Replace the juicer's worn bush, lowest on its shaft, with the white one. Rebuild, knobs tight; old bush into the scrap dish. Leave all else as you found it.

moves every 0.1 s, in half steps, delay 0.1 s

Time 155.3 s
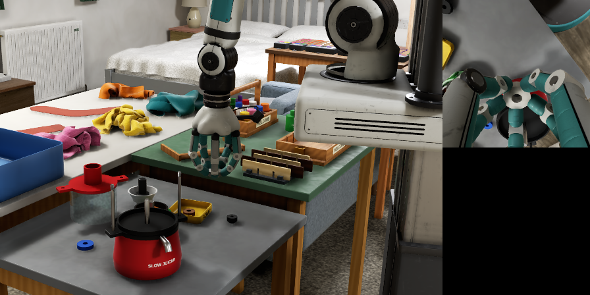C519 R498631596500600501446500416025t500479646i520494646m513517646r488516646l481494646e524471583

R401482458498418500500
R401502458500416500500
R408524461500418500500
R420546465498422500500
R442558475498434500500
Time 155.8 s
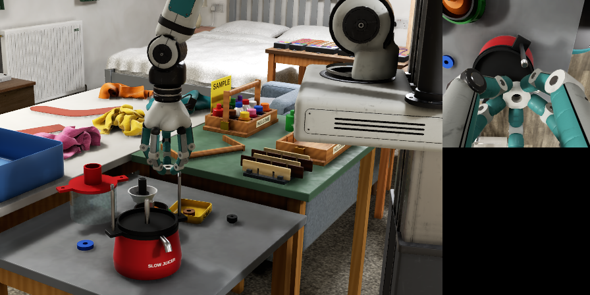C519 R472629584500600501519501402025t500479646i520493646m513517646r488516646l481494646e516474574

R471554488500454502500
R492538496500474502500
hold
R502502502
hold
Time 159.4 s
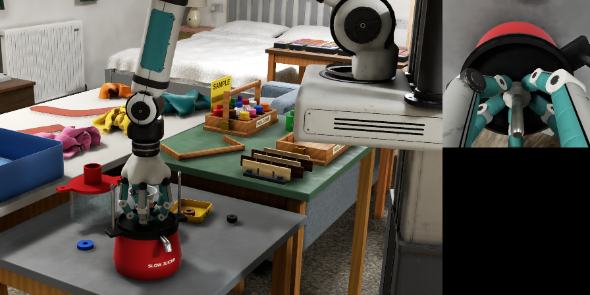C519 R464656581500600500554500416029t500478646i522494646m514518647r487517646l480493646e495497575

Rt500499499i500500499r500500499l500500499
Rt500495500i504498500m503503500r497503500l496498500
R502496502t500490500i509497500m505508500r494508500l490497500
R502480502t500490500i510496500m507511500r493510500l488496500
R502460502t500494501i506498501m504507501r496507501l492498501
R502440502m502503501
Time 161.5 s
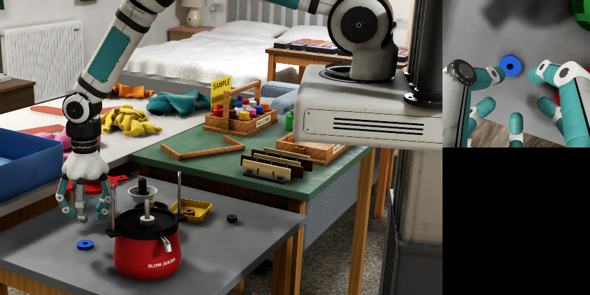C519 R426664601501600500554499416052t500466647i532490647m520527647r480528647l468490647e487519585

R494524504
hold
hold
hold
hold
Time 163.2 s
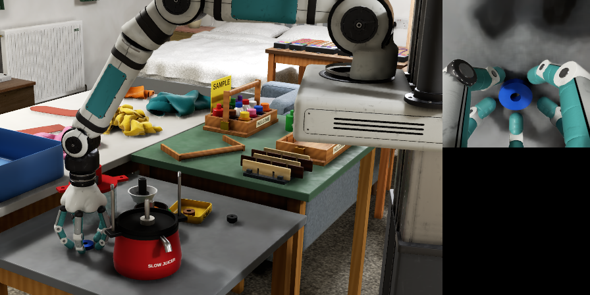C519 R425682602500600500554500416052t500466647i532490647m520527647r480528647l468490647e484538586

Rt500506500i494501500m497496500r503495500l505502500
Rt500506500i494502500m497495500r503495500l505502500
Rt500506500i494502500m497495500r503495500l505502500
Rt500506500i494502500m497495500r504496500l505502500
R502500500t500501499i499501499m499499499r501499499l506502499
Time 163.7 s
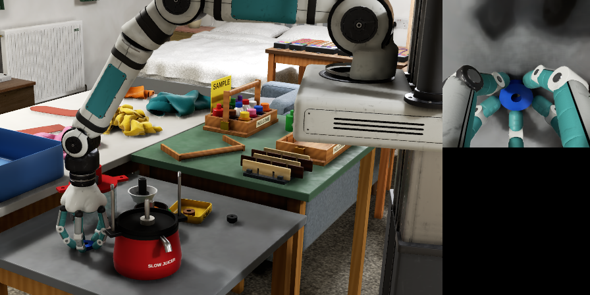C519 R425682602500600500554500416037t500475647i524492647m516522647r483522647l474492647e484538586

Rt500505497i494502497m496495497r504494497l506501497
Rt500509495i488504494m492490494r508489494l511503494
R502500500t500513494i483505491m489486492r510485492l515505492
R502488500t500512495m490486492r510486492
R502470500
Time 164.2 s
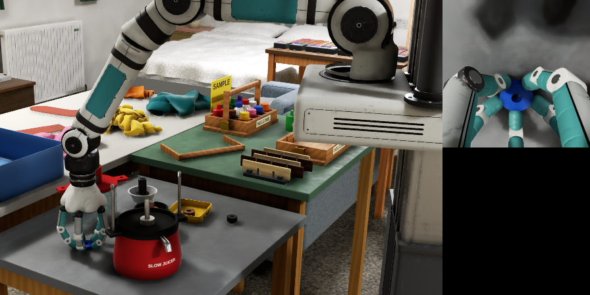C519 R425682602500600500554500416034t500477646i523493646m515520647r484521647l477493646e484538586

R504444500i484504492
R514420495
R523404489
R535400482
R547402475
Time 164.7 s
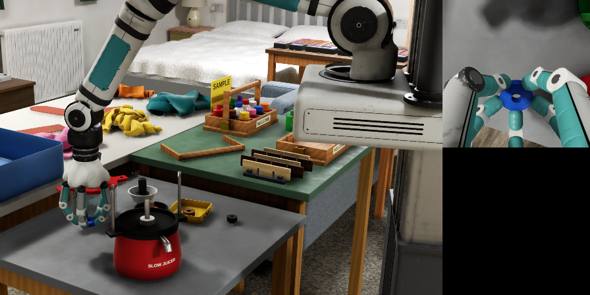C519 R428664600500600500554501416034t500477647i523493646m515520647r484521647l477493646e486522585

R554408471
R562416468
R570424464
R576432460
R582442457m490487492r511487492
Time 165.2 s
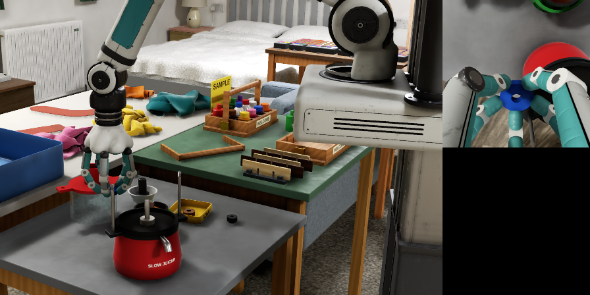C519 R444642592499600500554501416034t500477647i523493646m515520647r484521647l477493646e497496580

R584460457
R582484459
R566508466
R539528480
R518530493
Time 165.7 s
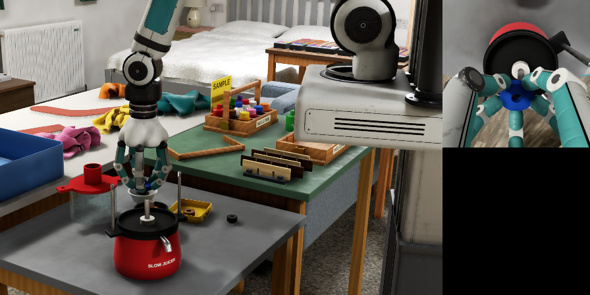C519 R463637581500600500554501416034t500477647i523493646m515520646r484521647l477493646e507482574

R508516500
hold
hold
hold
R500508502
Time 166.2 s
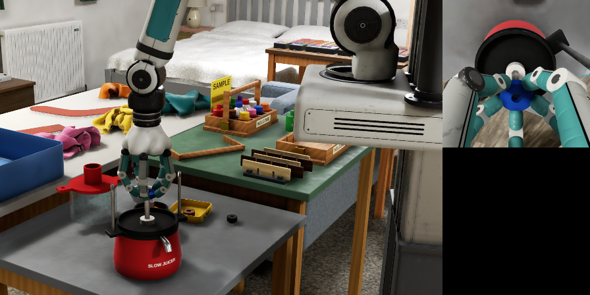C519 R464640581500600500554500416034t500477647i523493646m515520646r484521647l477493646e505484574

R498520504
R500524504
R502526502
R502534502
R502542502
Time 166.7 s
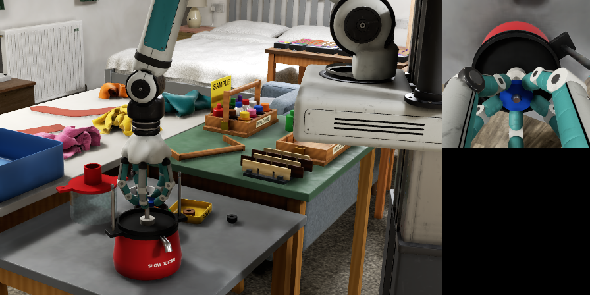C519 R464646581500600500554500416034t500477647i523493646m515520646r484521647l477493646e502488575

R502538502
R502528502
R502514502
hold
hold
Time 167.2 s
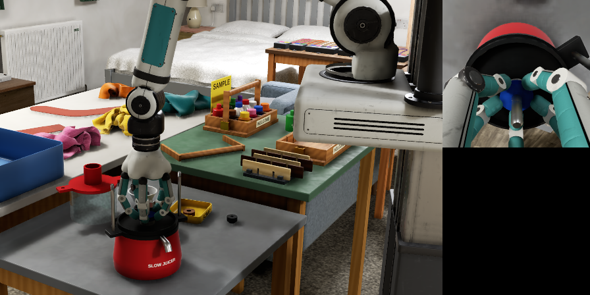C519 R464653581500600500554500416034t500477647i523493646m515520646r484521647l477493646e497494575

Rt500506498i492502497m495493497r506494497l507502497
R502498502t500501500i499500500m500499500r500499500l501500500
Rt500499500i501500500m500501500r499500500l499500500
Rr499500500
Rt500499499i500500499m500500499r500500499l499500499
R502496500i501499499m501500499r500501499
R502480500t500495500i505498500m503504500r498504500l496498500
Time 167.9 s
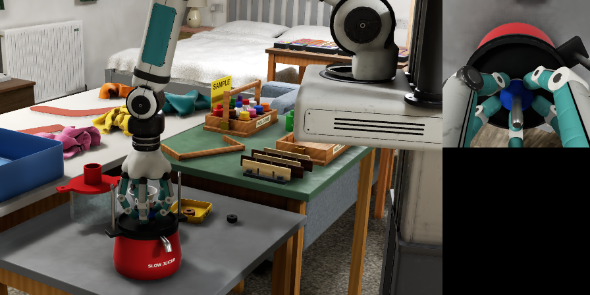C519 R464653581500600500554500416038t500475647i525493647m516522647r483523647l475492646e497494575

R502460502t500491500i508497500m505507500r495507500l492497500
R502438502t500489500i510496500m506509500r494508500l490496500
R502424502t500489500i510496500m506509500r494509500l489496500
R502410500t500489500i511496500m506509500r494509500l489496500
R502404504t500489500i511497500m507509500r493509500l489496500
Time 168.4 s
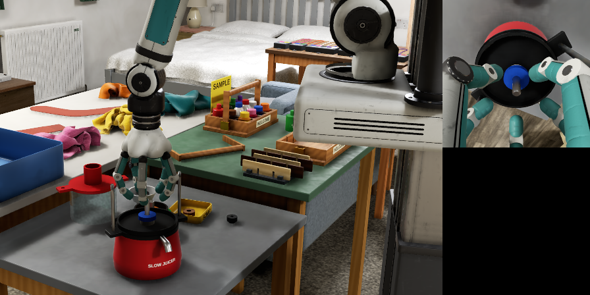C519 R464639581500600500554500416063t500461647i536488646m523532647r476533647l463488646e504485574

R503418516t500489500i511497500m507509500r493509500l489496500
R500444534t500489500i511497500m507509500r493509500l489496500
R498478564t500490500i511496500m507509500r493509500l489497500
R495504588t500489500i511496500m507510500r493510500l489497500
R498528598t500489500i511496500m507510500r493510500l489497500
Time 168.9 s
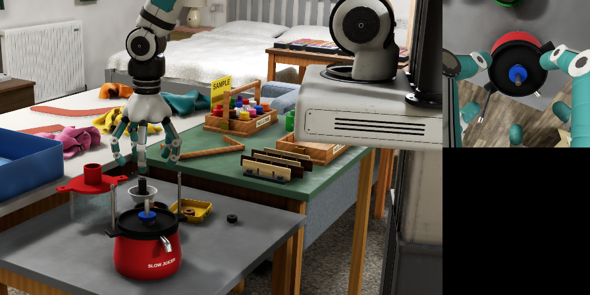C519 R463625591500600500554500416097t500444647i553483647m533545647r466546647l447483646e515475576

R498542598t500491500i509497500l491497500
R497552592t500495500r498503500l495498500
R497560586
R499570578
R500576572
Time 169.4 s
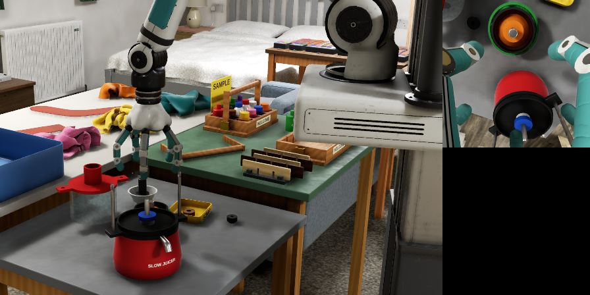C519 R462638615500600500554499416117t500433647i563479647m539554647r461554647l437479646e509486591

R499582558
R498582542
R501570524
R503550510
R502524502
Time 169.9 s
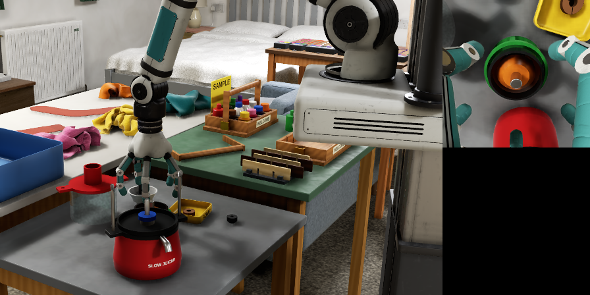C519 R461659627501600500554499416117t500433647i563479647m539554647r461554647l437479646e501504603

hold
hold
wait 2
R500498498
hold
hold
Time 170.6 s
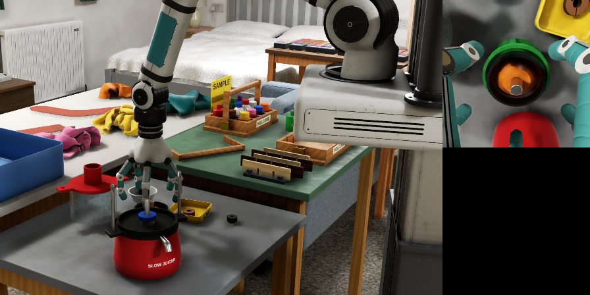C519 R461661627500600500554500416117t500433647i563479647m539554647r461554647l437479646e500506604

hold
R502518498
R504538498
R504550498
R502550500
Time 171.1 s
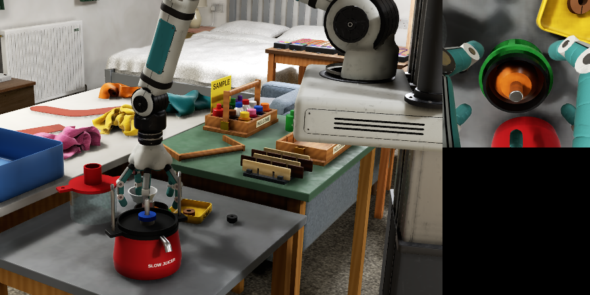C519 R461666627500600500554500416117t500433647i563479647m539554647r461554647l437479646e499510604

R502542500
R502530500
R502514500
hold
hold
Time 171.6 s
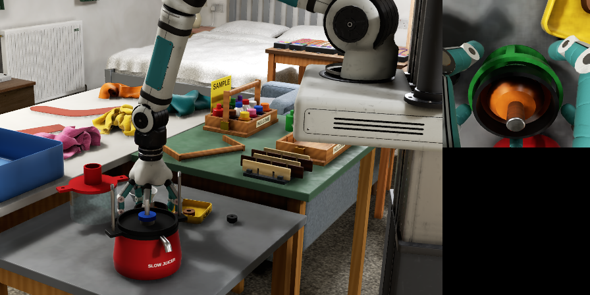C519 R462674627500600500554500416117t500433647i563479647m539554647r461554647l437479646e496518606

hold
Rt500505500i497501500m498497500r502498500l504501500
Rt500506500i495502500m497496500r502497500l505502500
Rr502497500l505502500
Ri495502500m497496500r502496500l505502500
Ri495501500m497496500r502496500l505502500
Rt500501500i495501500m497496500r503496500l505502500
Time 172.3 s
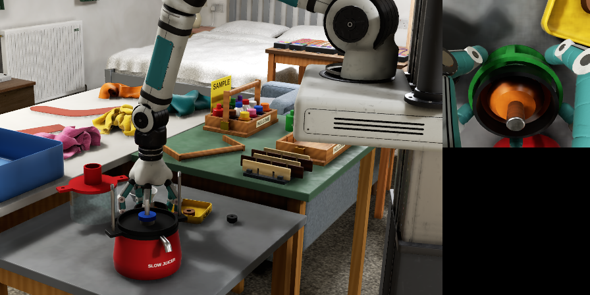C519 R462674627500600500554500416106t500439647i557482647m536549647r463550647l443482646e496518606

Rt500502500i495501500m497496500r503497500l501500500
Rt500504500i500501500m497496500r503497500
Rt500504500i501500500m500501500r503496500
Rt500501500i498501500m499499500r501499500l502501500
Rt500509499i485505498m491488498r508489498l514505499
Rt500518497i474508495m484477494r516479495l526508495
Rt500524495i467511492m479471491r520472491l533511492
hold
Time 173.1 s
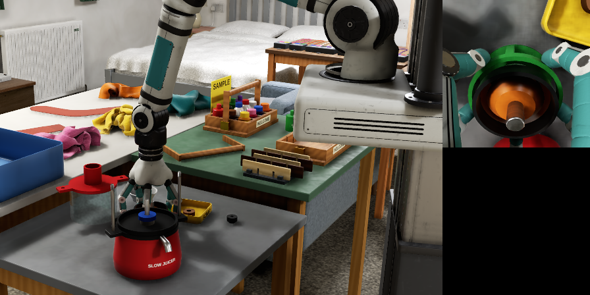C519 R462675627500600500554500416097t500443647i554482646m533545646r467546647l445483646e496518606

R500488500
R500470498l533510492
R502444496
R502420492
R501404486
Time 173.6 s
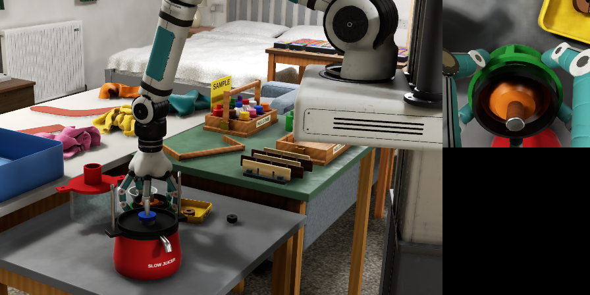C519 R462667626500600500554500416096t500443646i553483646m532545646r467545646l446483646e498513605

R503398476
R504400464
R505406452
R505412440
R504420432
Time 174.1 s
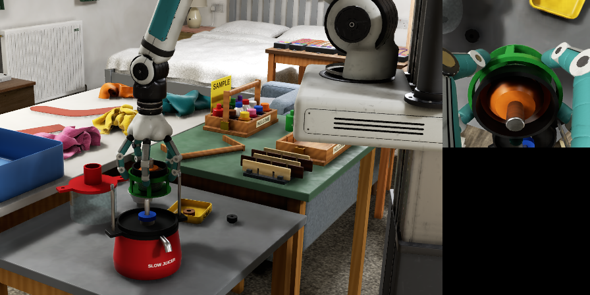C519 R462642617500600501553501415096t500443646i553483646m532545646r467545646l446483646e506492596

R506428424
R507438415
R507452407
R506466403
R507486409
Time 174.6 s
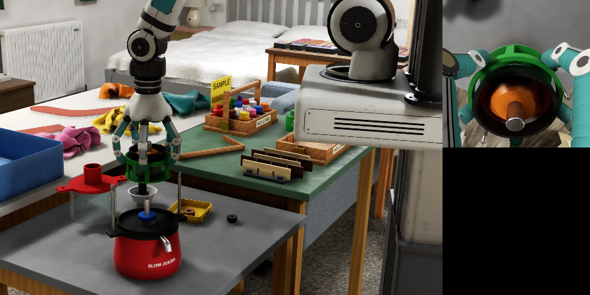C519 R463626595500600501554501416096t500443646i553483646m532545646r467545646l446483646e514477580

R506508424
R503528450
R503538478
R502532498
R504514502
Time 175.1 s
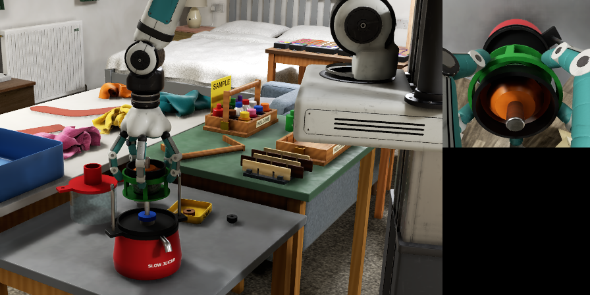C519 R464631580500600501553500416096t500443646i553483646m532545646r467545646l446483646e511478572

hold
hold
R502496502
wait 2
R502498504i469511492m481473492r518473492l533509492
hold
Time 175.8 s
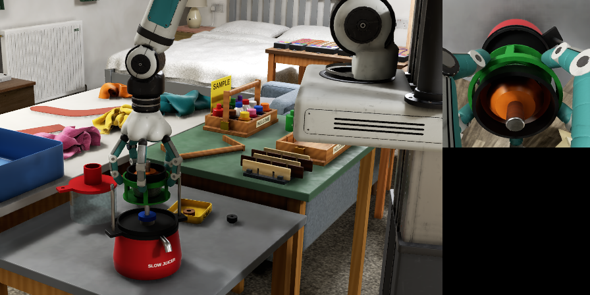C519 R464632580500600500554500416096t500443646i553483646m532545646r467545646l446483646e510479573

R502496504
hold
hold
R502506500
R502516500
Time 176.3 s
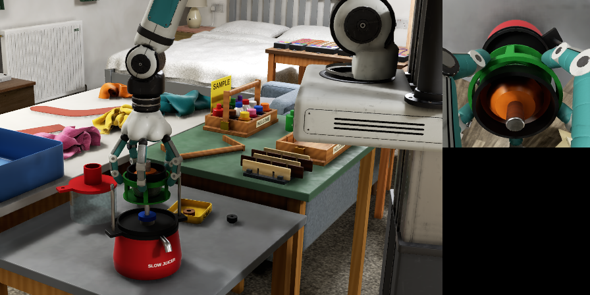C519 R464632581500600500554500416096t500443646i553483646m532545646r467545646l446482646e510479573

R502520500
R502520502
R502526502
R502532502
R502528502
